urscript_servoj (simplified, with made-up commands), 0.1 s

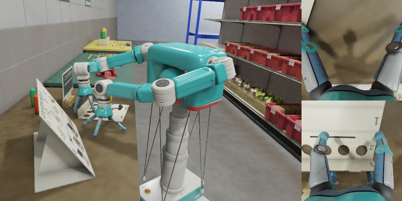R joints 59 47 -48 92 77 -99 47, 486 -236 40, -7 6 -100, 100 6 -7, 126, tips 0 -72 123, 73 0 123, 0 72 124, -73 0 123. L joints 79 7 -70 60 -112 88 -161, 498 -26 -4, 7 7 -100, -67 74 0, 126, tips 0 105 99, 106 0 98, 0 -104 100, -104 0 100. Torso joints 385. Base. Camera 949 862 523, -60 -72 -35, -78 62 5
right: servoj([1.0279, 0.8193, -0.8349, 1.6052, 1.3446, -1.7300, 0.8187])
right: rq_move(0)
right: set_thumb([0.000, -0.072, 0.123])
right: set_index([0.073, 0.000, 0.123])
right: set_middle([0.000, 0.072, 0.124])
right: set_ring([-0.073, 0.000, 0.123])
left: servoj([1.3828, 0.1185, -1.2155, 1.0480, -1.9498, 1.5445, -2.8106])
left: rq_move(0)
left: set_thumb([0.000, 0.105, 0.099])
left: set_index([0.106, 0.000, 0.098])
left: set_middle([0.000, -0.104, 0.100])
left: set_ring([-0.104, 0.000, 0.100])
set_torso([0.385])
set_base([0.000, 0.000, 0.0000])

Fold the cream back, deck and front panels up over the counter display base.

right: servoj([0.9960, 0.8354, -0.8300, 1.6192, 1.3442, -1.7098, 0.8058])
right: set_thumb([0.000, -0.073, 0.123])
right: set_index([0.073, 0.000, 0.124])
right: set_middle([0.000, 0.073, 0.124])
right: set_ring([-0.072, 0.000, 0.123])
left: servoj([1.3869, 0.0824, -1.2740, 1.0207, -2.0135, 1.5473, -2.7557])
left: set_index([0.090, 0.000, 0.114])
left: set_middle([0.000, -0.105, 0.099])
left: set_ring([-0.105, 0.000, 0.099])
set_base([0.000, 0.000, 0.0004])
